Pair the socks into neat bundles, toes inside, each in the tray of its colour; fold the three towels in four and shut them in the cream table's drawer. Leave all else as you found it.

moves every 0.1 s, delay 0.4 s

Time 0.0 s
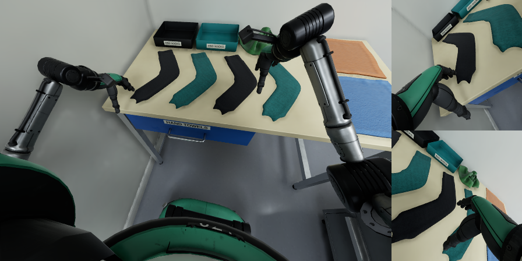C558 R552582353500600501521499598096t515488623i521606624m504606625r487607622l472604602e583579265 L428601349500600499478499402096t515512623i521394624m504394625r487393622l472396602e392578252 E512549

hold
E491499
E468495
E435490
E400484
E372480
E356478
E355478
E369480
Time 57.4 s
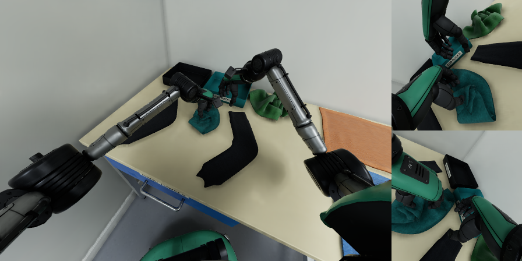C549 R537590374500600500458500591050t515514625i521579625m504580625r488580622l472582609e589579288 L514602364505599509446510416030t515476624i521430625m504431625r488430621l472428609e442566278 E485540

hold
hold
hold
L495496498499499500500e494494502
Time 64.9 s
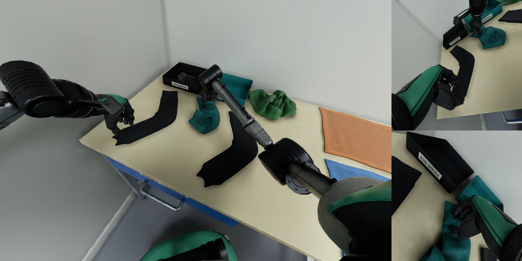C549 R517608388500600502518498598022t515527624i521565625m504562625r488563622l472564609e562581296 L452582320500600500482500402030t515476624i521430625m504431625r488430621l472428609e386558243 E485540

R500502497t500505500i500494500m500494500r500494500l500495500
R500502497t500505500i500494500m500494499r500494500l500495500
R500502497t500506500i500493500m500493499r500494500l500495500
Rt500507500i500492499l500495500
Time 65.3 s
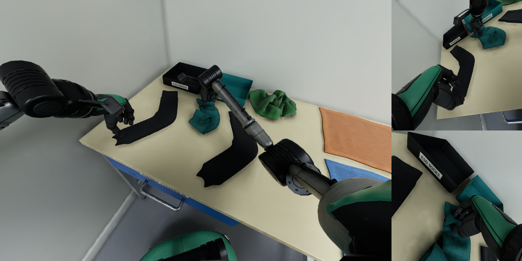C549 R516607387500600502518498598012t515531624i521560626m504557626r488557622l472558609e562582296 L452582320500600500482500402030t515476624i521430625m504431625r488430621l472428609e386558243 E485540

Rt500503499i500491498
Rt502520493i498487495m501493496
Rt504536484i497480491m501488493
Rt506547475i497475487m502485492
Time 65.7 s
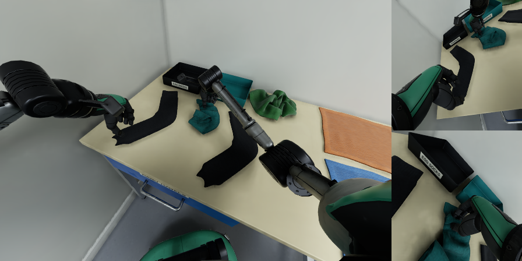C549 R516607387500600502518498598005t515533625i521556627m504552626r487550622l472552609e563582296 L452582320500600500482500402030t515476624i521430625m504431625r488430621l472428609e386558242 E485540

R500501499
R500499499499501500500
R500495498499502500500
R500490497499503500500
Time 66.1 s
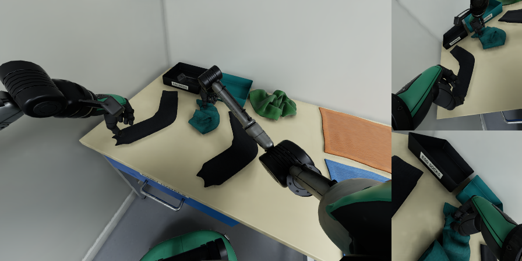C549 R516607386500600502518498598002t515534625i521552626m503550626r487547622l472549609e563582296 L452582320500600500482500402030t515476624i521430625m504431625r488430621l472428609e386558243 E485540

R499485495500503500500
R499483494500504500500 L500499499
R498482492499505500500e499495504
R498482491499505500500
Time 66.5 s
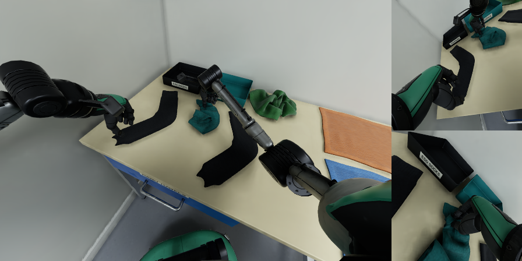C549 R516607386500600501519499598000t515537625i521552626m503550627r487547622l472549609e562582296 L452582320500600500482500402030t515476624i521430625m504431625r488430621l472428609e386558242 E485540

R499483490499505500500
R499484488499506500500
R498484486500507500500
R498484485500507500500
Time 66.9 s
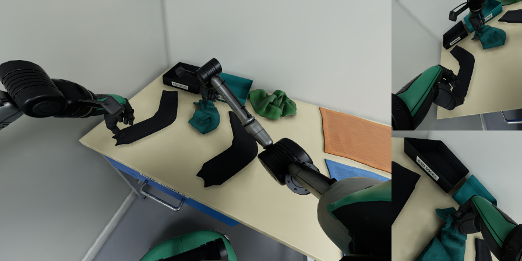C549 R516601384500600501524499597000t515537625i521552626m503550627r487547622l472549609e562581297 L452582320500600500482500402030t515476624i521430625m504431625r488430621l472428609e386558242 E485540

R497486484500506500500
R496488484500506500500
R495492483499507500500
R493495483499507500500
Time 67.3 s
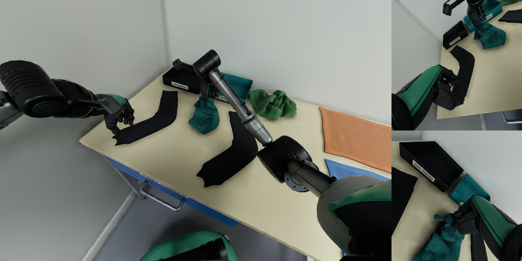C549 R515594379500600500532500595000t515537625i521552626m503550627r487547622l472549609e561580297 L452582320500600500482500402030t515476624i521430625m504431625r488430621l472428609e386558242 E485540

R493497483500507500500i497474487
R492499483500507499500
R491498483500506499500e487506495
R491498485500505500500e469515484
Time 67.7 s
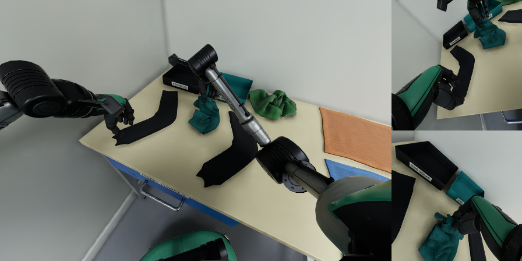C549 R514589372500600500541500591000t515537625i521552626m503550627r487547622l472549609e559581297 L452582320500600500482500402030t515476624i521430625m504431625r488430621l472428609e386558242 E485540

R492499486500505500500e456520475
R495501488499505500500e463515478
R498500492e480507487
R500500497
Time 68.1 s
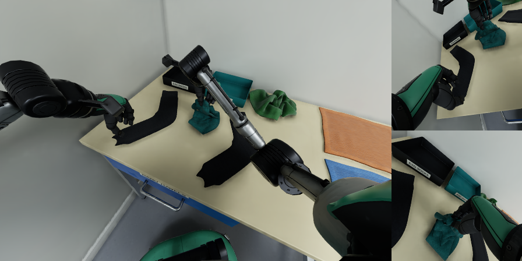C549 R511588366500600501549499587000t515538625i522553626m503550627r487547622l472549609e555582296 L452582320500600500482500402030t515476624i521430625m504431625r488430621l472428609e386558242 E485540

hold
hold
hold
hold
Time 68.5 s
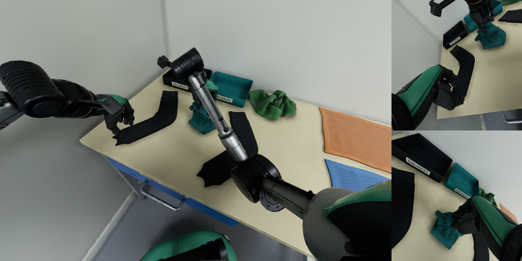C549 R509588361500600500555500584000t515538625i522552626m503550627r487547622l472549609e543588288 L452582320500600500482500402030t515476624i521430625m504431625r488430621l472428609e387558242 E485540

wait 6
R500500500 L500500500
R500501500 L500501500
Re501495495 Le501495496
Re502489492 L500501500e502490494
R500499499e503484490 Le502485491
Re504484489 Le503485491
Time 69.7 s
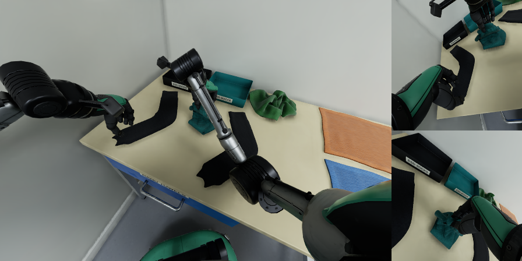C549 R509589361500600500554500584000t515538625i522552626m503550627r487547622l472549609e542589287 L452582320500600500482500402030t515476624i521430625m504431625r488430621l472428609e386558242 E485540

Re504482488 Le503484491
Re503481489 Le504484491
R500501500e503482489 L500501500e504484492
Re503483491 L500500500e503485493
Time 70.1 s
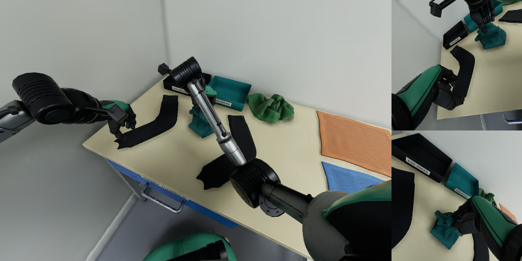C548 R508593363500600500554500584000t515538625i522552626m503550627r487547622l472549609e542590287 L451587322500600500482500402030t515476624i521430625m504431625r488430621l472428609e386559242 E485540

R500499499e502486493 Le503488495
Re501489495 L500499500e502491496
R500499500 Le501494498
L500499500
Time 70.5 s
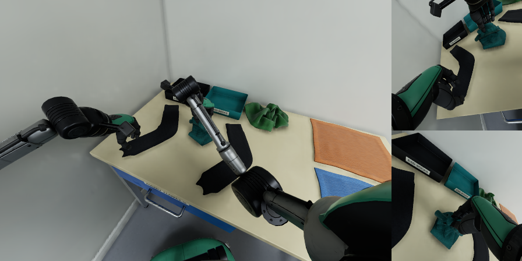C546 R507603367500600500554500584000t515538625i522552626m503550627r487547622l472549609e543592287 L450597326500600500483500402030t515476624i521430625m504431625r488430621l472428609e387562243 E485540

R500500500
hold
hold
hold
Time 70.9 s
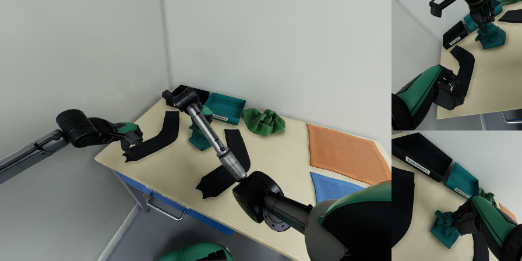C545 R506609369500600500554500584000t515538625i522552626m503550627r487547622l472549609e543594286 L449603328500600500483500402030t515476624i521430625m504431625r488430621l472428609e387564243 E485540

R499499498
R497499495501501499500
R495501492502501499500
R494502489503501498500
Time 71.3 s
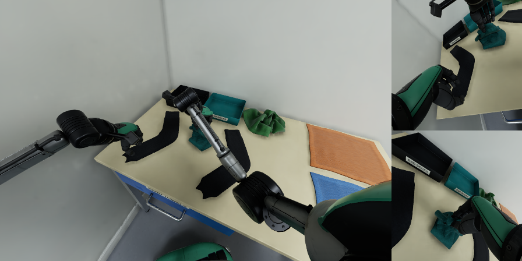C545 R506609369500600500554500584000t515538625i522552626m503550627r487547622l472549609e543594286 L449603328500600500483500402030t515476624i521430625m504431625r488430621l472428609e387564243 E485540

R493504487503501498500
R492505487504502497500
R492507487504502498500
R493508488504501497500
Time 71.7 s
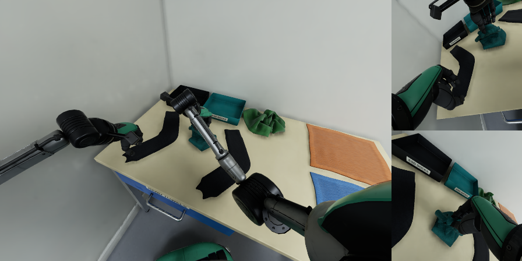C545 R505609367501600502555498583000t515538625i522552626m503550627r487547622l472549609e542594285 L449603328500600500483500402030t515476624i521430625m504431625r488430621l472428609e387564243 E485540

R494508489503501498500
R495509490503501498500
R495511491503500498500
R496513491502500498500
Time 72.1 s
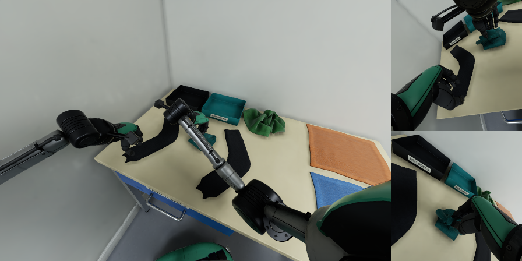C545 R502612362504600507557492582000t515538625i522553626m503550627r487547622l472549609e542597282 L449603328500600500483500402030t515476624i521430625m504431625r488430621l472428609e387564243 E485540

R497513493502500498500
R497512494502500498500
R498509496502500499500
R499506497
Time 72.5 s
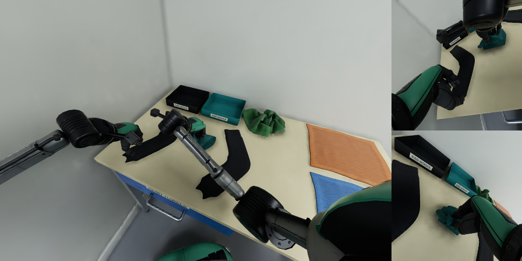C545 R500616358508599511557486581000t515538625i522553626m503550627r487547622l472549609e542599278 L449603328500600500483500402030t515476624i521430625m504431625r488430621l472428609e387564243 E485540

R500504499501500500500
hold
R500500500
hold
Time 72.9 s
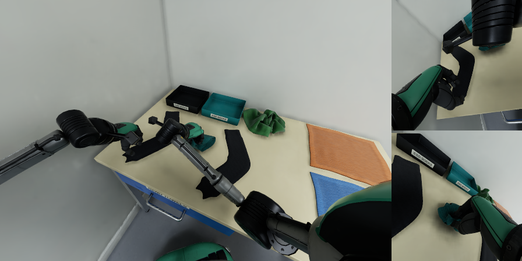C545 R499620356510599514557483581000t515538625i522553626m503550627r487547622l472549609e543600275 L449603328500600500483500402030t515476624i521430625m504431625r488430621l472428609e387564243 E485540

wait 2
R500500500t506541477
R500501499t504530485i497483492m502494494r499505500l499505501
R500502499t501506496i499502498m501510500r500513500l499515501
Rt499488500i499515500m501516500r500521500l500521500
R500501499t499484500i494517499m501514499r500517500
R500501499t500481501i496516498m501514498r500511500l501509499
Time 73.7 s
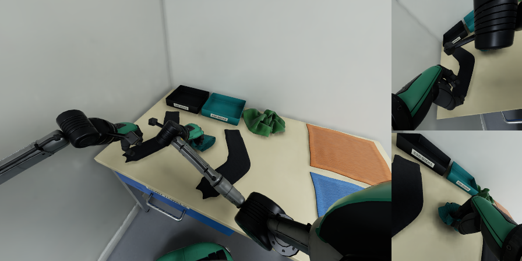C545 R499621356510598515557482581000t515538625i522553626m503550627r487547622l472549609e543600275 L449603328500600500483500402030t515476624i521430625m504431625r488430621l472428609e387564243 E485540

R500502499t500492500i498507499m500507499l501504499
Rt500499500i499502500m500503500
R499501500i500498501
R499501500
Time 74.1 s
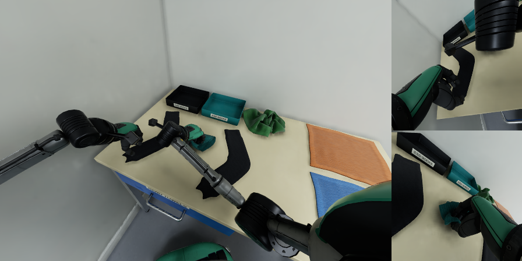C545 R499622356510598515557483581017t515531624i523564626m504563626r487565622l472568610e543601275 L449603328500600500483500402030t515476624i521430625m504431625r488430621l472428609e387564243 E485540

hold
hold
hold
R501495499499499500500t500495500i500505500m500505500r500506500l500506500
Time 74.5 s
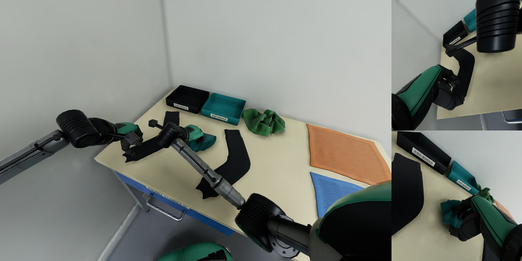C545 R499623356510598514557483581031t515524624i521570625m504570625r487569622l472571609e543601274 L449603328500600500483500402030t515476624i521430625m504431625r488430621l472428609e387564243 E485540

R501490500498498501500t500489500i500511500m500511500r500511500l501508500
R501483501497496502500t500484500i500516500m500516500r501513500l500516500
R501479501497494502500t500482500i500517500m500518500r501515500l500516499
R502478501496491502500t500482500i500518500m500518500r500518500l500516497
R504481502495489502500t500483500i500518500m500518500r500517499l500512496e510497508
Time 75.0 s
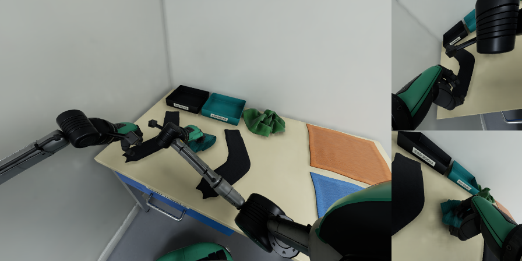C545 R499622355510599514556483581031t515524624i521570625m504570625r487570622l472573609e543601274 L449603328500600500483500402030t515476624i521430625m504431625r488430621l472428609e387564243 E485540

R506483504496486502500t500484499m500516500r500514499l500511495
R508485505496484501500i500508499r500509499l499509496
R509488505496482501500i500504499r500507500e522498508
R511489505496482501500e528495512
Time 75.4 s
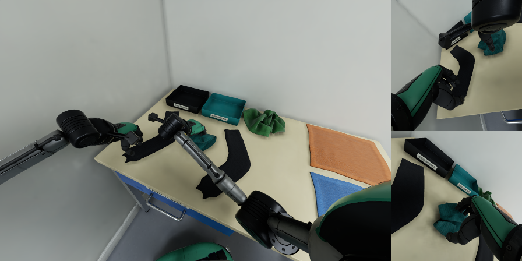C545 R499615356506599511550488586072t515504624i521590626m504591625r488589622l472592608e544600276 L449603328500600500483500402030t515476624i521430625m504431625r488430621l472428609e387564243 E485540

R511492505497482502500e528495510
R511493505497482502500r500501500
R509496505497482501500
R507497504497482501500
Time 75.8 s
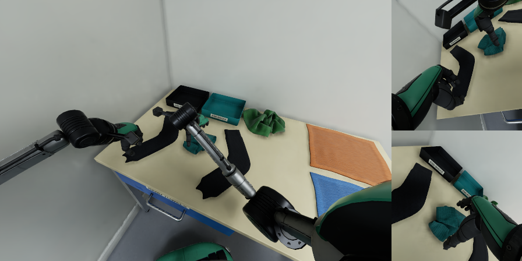C545 R502609357503600506530494595096t515488623i521604625m504606625r488604621l472603603e551599279 L449603328500600500483500402030t515476624i521430625m504431625r488430621l472428609e387564243 E485540

R506499503498482501500
R506500503499482500500
R505500503500482500500
R505500503500482500500
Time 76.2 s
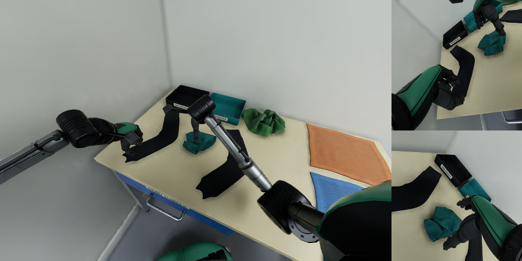C545 R506606359500600502506498600096t515488623i521605625m504606625r488607622l472605602e560597282 L449603328500600500483500402030t515476624i521430625m504431625r488430621l472428609e387564243 E485540

R505500503500482500500
R504500503500482501500
R504500503500482501500
R504500503500482500500
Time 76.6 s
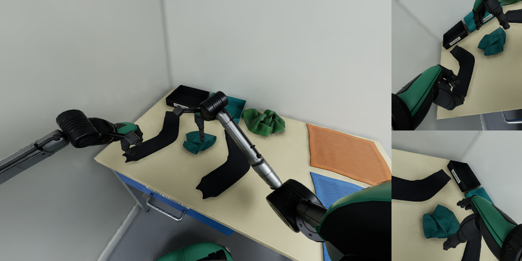C545 R508606360500600500480500598096t515488623i521605625m504606625r488607622l472605602e566596282 L449603328500600500483500402030t515476624i521430625m504431625r488430621l472428609e387564243 E485540

R503499503500482500500
R502499502500482500500
R502500501499484501500
R502500501500486501500
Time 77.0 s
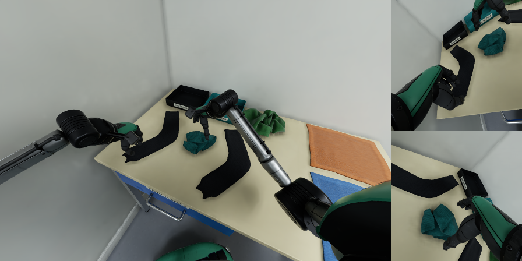C545 R509606362500600500456500590096t515488623i521605625m504606625r488607622l472605602e571595283 L449603328500600500483500402030t515476624i521430625m504431625r488430621l472428609e387564243 E485540

R501500501500489500500
R501499501500492500500
hold
hold
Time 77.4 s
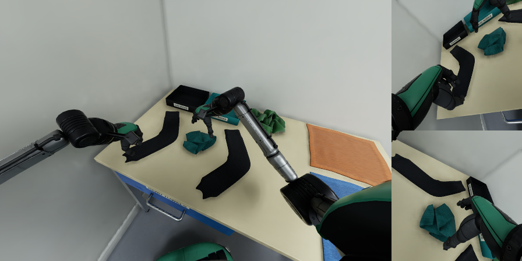C545 R510606362500600500436500576096t515488623i521605625m504606625r488607622l472605602e575592285 L449603328500600500483500402030t515476624i521430625m504431625r488430621l472428609e387564243 E485540

hold
R498502499
R496505498
R494509497
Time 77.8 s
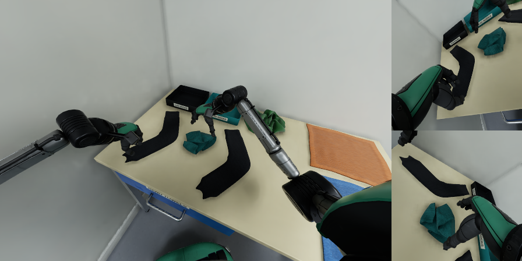C545 R511606363500600500427500568096t515488623i521605625m504606625r488607622l472605602e576591286 L449603328500600500483500402030t515476624i521430625m504431625r488430621l472428609e387564243 E485540

R493511497
R493514496
R493516496
R495517497
R497518499
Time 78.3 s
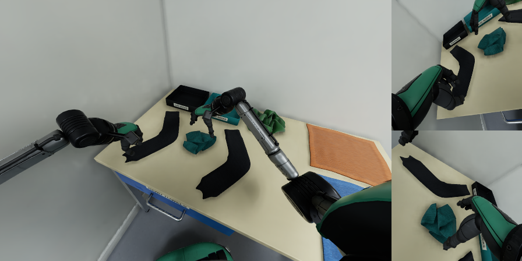C545 R509608362500600500427500568096t515488623i521605625m504606625r488607622l472605602e575592285 L449603328500600500483500402030t515476624i521430625m504431625r488430621l472428609e387564243 E485540

R498518500501500501500
R499518499
R500516499
R500514499
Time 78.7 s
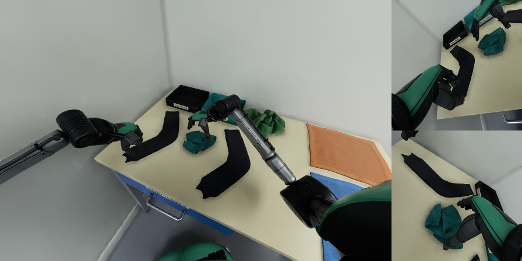C545 R507614361500600500427500568096t515488623i521605625m504606625r488607622l472605602e574594283 L449603328500600500483500402030t515476624i521430625m504431625r488430621l472428609e387564243 E485540

R500511500
R500508500
R501505500
hold
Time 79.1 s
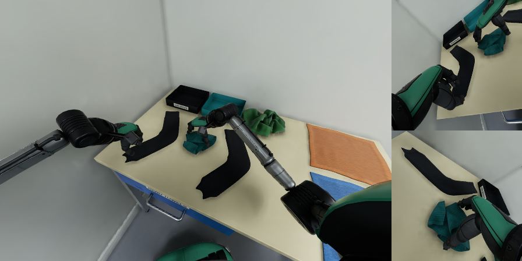C545 R506621361499600501427499568096t515488623i521605625m504606625r488607622l472605602e574595281 L449603328500600500483500402030t515476624i521430625m504431625r488430621l472428609e387564243 E485540

R500500500
hold
hold
hold
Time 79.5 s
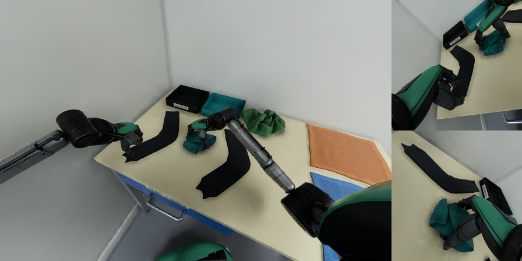C545 R506625361499600501427499568096t515488623i521605625m504606625r488607622l472605602e574596280 L449603328500600500483500402030t515476624i521430625m504431625r488430621l472428609e387564243 E485540

R500503500
R500506500
R500508499
R500507499
R500505500
hold
